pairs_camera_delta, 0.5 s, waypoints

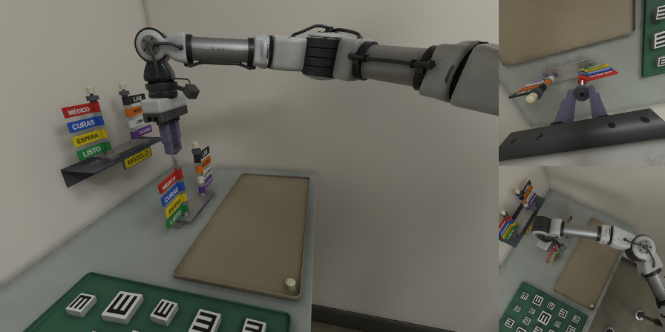R -188 -47 597, 5 92 38, -26 38 -88, 25. Camera 381, -5 -92 -38

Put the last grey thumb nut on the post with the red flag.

position x=+1 y=+5 z=+3 rotation rx=+0.0 ry=+0.0 rz=+0.1 grip=-25
